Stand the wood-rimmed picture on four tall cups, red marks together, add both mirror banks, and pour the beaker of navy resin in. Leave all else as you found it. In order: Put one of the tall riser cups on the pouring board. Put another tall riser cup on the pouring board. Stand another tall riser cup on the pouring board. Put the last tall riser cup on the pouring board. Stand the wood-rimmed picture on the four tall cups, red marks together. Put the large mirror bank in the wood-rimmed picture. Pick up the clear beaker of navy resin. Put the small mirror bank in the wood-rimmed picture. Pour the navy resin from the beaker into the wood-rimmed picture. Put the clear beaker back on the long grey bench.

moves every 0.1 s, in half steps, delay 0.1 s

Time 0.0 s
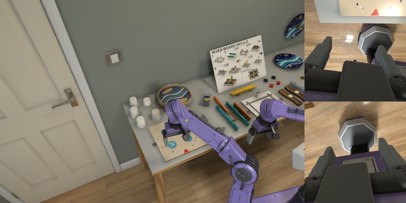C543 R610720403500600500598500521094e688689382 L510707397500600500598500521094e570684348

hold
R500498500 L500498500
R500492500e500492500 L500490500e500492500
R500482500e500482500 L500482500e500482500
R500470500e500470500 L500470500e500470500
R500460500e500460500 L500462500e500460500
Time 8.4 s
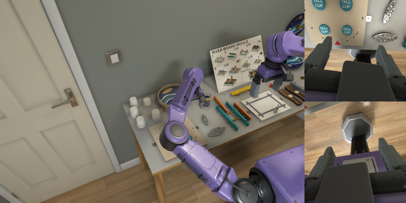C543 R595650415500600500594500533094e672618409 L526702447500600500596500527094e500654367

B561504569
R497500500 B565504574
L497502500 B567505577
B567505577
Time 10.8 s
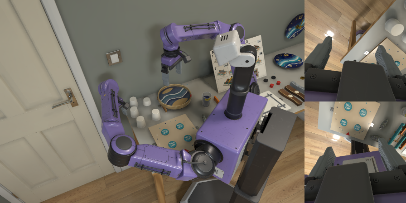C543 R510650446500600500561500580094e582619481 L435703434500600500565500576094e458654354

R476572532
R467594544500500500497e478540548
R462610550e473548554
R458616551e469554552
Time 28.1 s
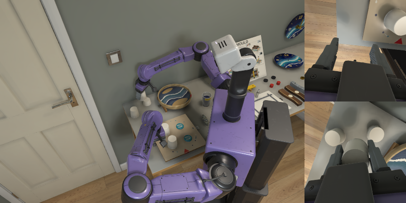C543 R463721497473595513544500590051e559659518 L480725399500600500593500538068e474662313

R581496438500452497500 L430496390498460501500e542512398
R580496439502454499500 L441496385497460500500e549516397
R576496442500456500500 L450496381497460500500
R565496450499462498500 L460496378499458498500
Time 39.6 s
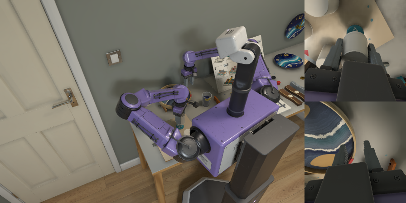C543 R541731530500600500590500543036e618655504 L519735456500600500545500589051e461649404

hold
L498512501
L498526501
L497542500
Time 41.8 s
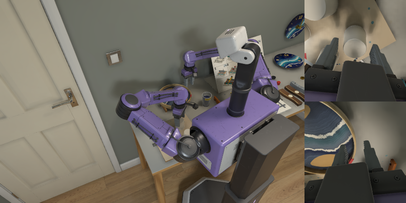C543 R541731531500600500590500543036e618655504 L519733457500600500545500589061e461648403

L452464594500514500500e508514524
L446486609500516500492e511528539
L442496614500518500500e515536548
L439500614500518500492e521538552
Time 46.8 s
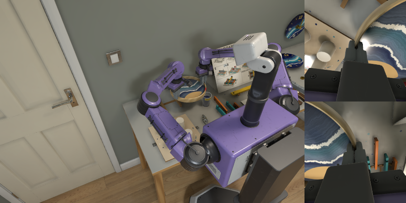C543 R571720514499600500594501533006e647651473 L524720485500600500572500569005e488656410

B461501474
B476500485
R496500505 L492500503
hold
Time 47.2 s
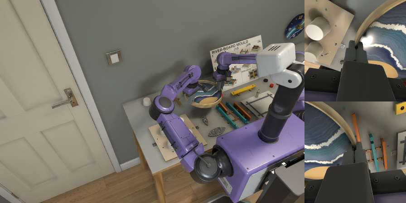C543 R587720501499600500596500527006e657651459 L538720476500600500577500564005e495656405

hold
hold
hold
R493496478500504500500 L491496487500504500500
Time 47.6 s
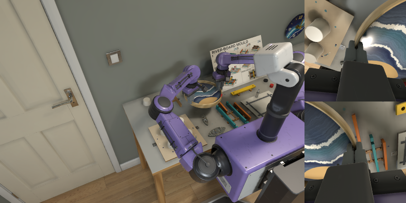C543 R585721502500600499596500527006e656651459 L537721477500600499577500564005e495656405

R482500461500510500500 L473500480500510500500
R464502437500518500500 L450504469500518500500
R451502417500524500500 L436502460500524500500e442506458
R446498403500528500500e476470488 L427498452500528500500e436510450
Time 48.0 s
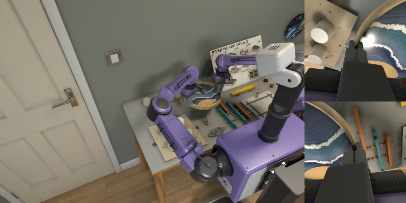C543 R582722495500600499598500520006e655647458 L532721474500600499582500558005e488657400

R443498398501528502500e469470488 L426498450500528500500e438512446
R443500398501528502500e462470486 L429500453500528500500e443512445
R441502399500530500500e455468483 L430502455500528500500e447514445
R438502399498530501500 L431502454500528500500e450518445
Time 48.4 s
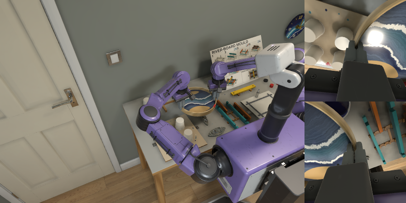C543 R572722477500600500600500502007e648642455 L519722465500600500591500542005e477659391

R437502397498528501500 L431502454500528500500
R437502397500528500500 L433500452500528500500
R436502398500528500500e430470469 L434502454500528500500
R434502400501528502500e428474466 L435500456500528500500
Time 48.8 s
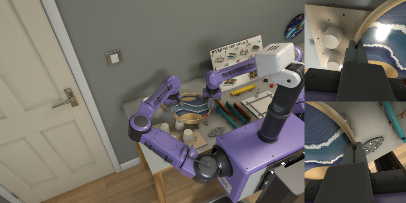C543 R561723459500600500599500484007e637636451 L506722457500600500597500525005e469662380

R432502401500528500500e426478463 L438502456499528498500
R432502401500528500500e422478458 L438502456497530500500
R430502400500528500500e419482453 L441502456497528500500
R431504402501528502500e421486449 L443502455500528500500
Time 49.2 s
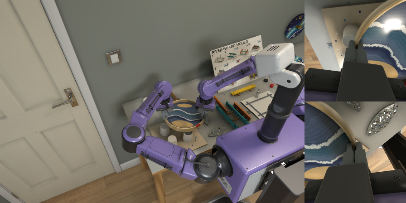C543 R548723442500600500594500466007e623632444 L495723450500600500600500507005e464665370

R433506405501528502500e424492447 L447504457500528500500
R447512427501520502500 L459512468500520500500
R466518453498514501500 L475518479499514498500
R485516479 L490516490
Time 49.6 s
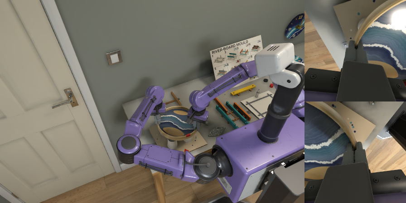C543 R537725426500600500588500452006e611632436 L485725443500600500600501491005e461668362

R495508494
L503498500500500500500
hold
L502496499
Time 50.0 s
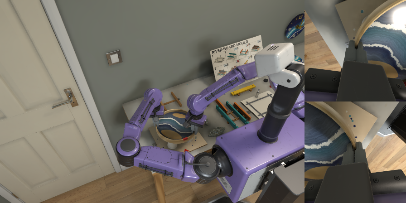C543 R536727425499600499587500450006e610632435 L485726442499600499599501489005e461669362

R500500500 L502500499
R501508502 L503508500
R501520502 L503518500
R500524500 L503524500
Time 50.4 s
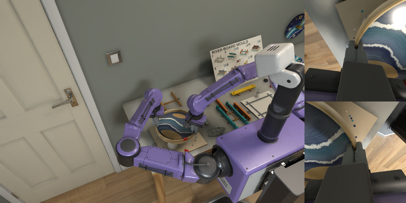C543 R536728425499600499587500450006e610633436 L484727442499600499599501489005e461669362

R500524500 L502522499
L502514499
R500508500502502499521 L502508499502500499523
hold
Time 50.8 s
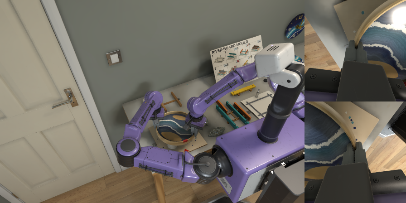C543 R536732425499600499587500450009e608634435 L484731442499600500599501489006e461670362

R502500499500500500500
hold
hold
hold
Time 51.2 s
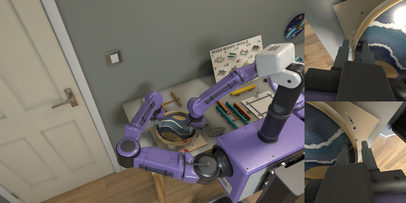C543 R536732425499600500587501450027e608634435 L485731442500600500599500489028e461670362

hold
R502482499 L500480500
R501458502500500500503e517486500 L503458500500500500503
R506428508500502503500e534476502 L510428500500502500500
R511414519496506505508e551472509 L524414499499508498506
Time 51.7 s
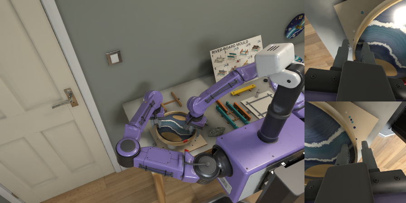C543 R536727425499600500587501450030e611631435 L485727442500600500599500489031e461668362

R527434547489514513500e574482530 L560434501500520500500e509476519
R543468575484522519507e595498552 L594470500498532501507e512486533
R552500595481526524500e607516565 L620500501498540501500e514492547
R556510603480528527507e612528565 L626512502498542501507e519492553
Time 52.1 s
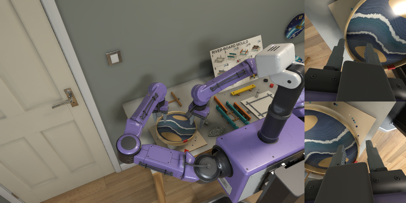C543 R541717434490599494581504442044e626630443 L496717442500600500597500476044e463665366

R556512603480528527500 L627514501500542500500e523490558
R554512601480528527507 L626514500500542497506e527494564
R553510600480528527500 L625514498500544497500e532496568
R554512601480528527507 L626516500499544498507e540496575
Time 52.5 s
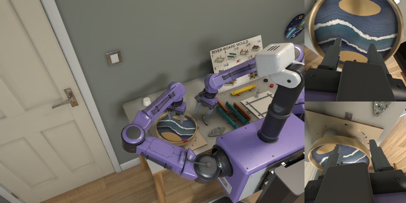C543 R551719452472595485569509428058e646637452 L518720442499600500588501452057e468663378

R554510604479528525500 L626516500500544500500e548498579
R555510606479528525507 L627514501500542500507e553500580
R554508604480528527500 L626514500502542499500e555504576
R554508604480528527507 L626514500500542497507e563508576
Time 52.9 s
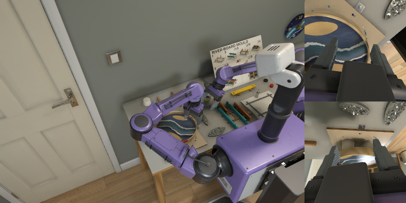C543 R560721471454586479554509416072e663649457 L541722442499600500572501430071e477663392

R554508604482528526500 L625516498500542497500e573510576
R554510604482528526507 L622520500500542500505e578514572
R554510604482528526500 L612534500502538499500e574524564
R553510600482528526500 L594548500502532499500e567538555
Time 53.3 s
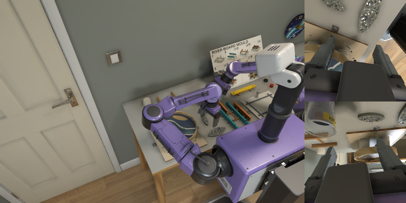C543 R570723489437575479538506408086e674661457 L563726442499600500551501414083e491665405

R543512583485522521500 L559558499500520497500e543542535
R530516558489516515500 L527556500
R514512529 L503538500
R503506510497504502503
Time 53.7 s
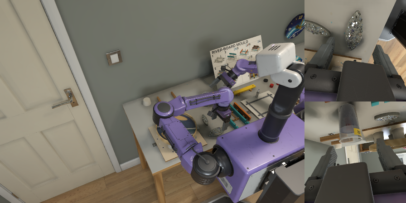C543 R577725503426565481525501403086e677667458 L573735442500600500541500409083e496671409

hold
hold
hold
L500500500
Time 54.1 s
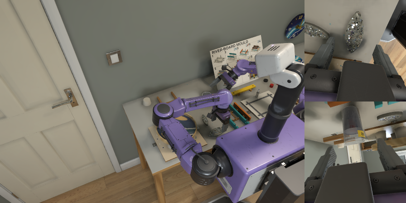C543 R577725504426564482524500403089e677668458 L573736442500600500541500409083e496672409

hold
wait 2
L498518501
L494538502500498500486
L494562502e500536503
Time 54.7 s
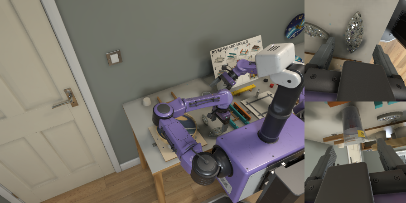C543 R577725504426564482524500403089e677667458 L573738442500600500541500409083e496673409

L496572501500500500489e500546503
L498568501500500500500e504544505
L500552500e504534502
L500528500e500520500
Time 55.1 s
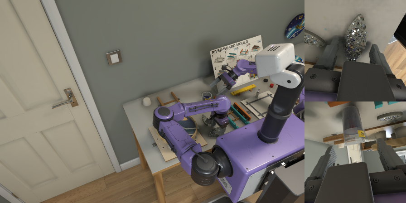C543 R577725504426564482524500403089e677668458 L572750443500600500542500409066e496680410

hold
hold
L500500500
L500500500500500500477
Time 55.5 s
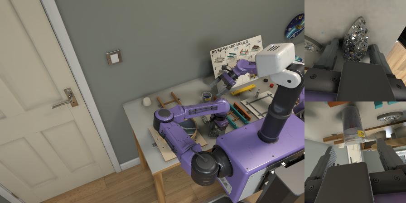C543 R577725504426564482524500403089e677668458 L572752442500600500542500409066e496681410

hold
hold
hold
hold
L500500500500500500493
L500500500500500500504
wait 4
L499482498
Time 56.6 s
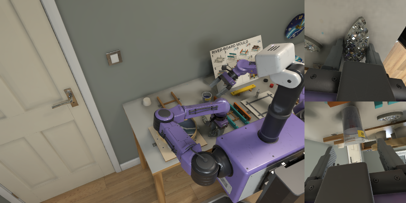C543 R577725504426564482524500403089e677667458 L572752443500600500542500409049e496681410

L499460498
L500426500e495454496
L500400500e499442496
L490384497500504500500e491434487
